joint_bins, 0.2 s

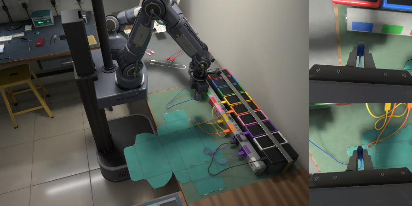R joints -7 19 -40 115 -8 40 -24, 354 -380 147, 0 1 -100, 0 -100 -1, 12. L joints -33 77 25 66 -46 63 72, 429 -203 71, 1 0 -100, 0 -100 0, 15. Torso joints 553. Base. Camera -86 -1170 998, 19 68 -71, 96 -28 -2

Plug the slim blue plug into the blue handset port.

128 128 128 128 128 128 128 0 129 132 126 127 127 125 128 0 128 128 128 128
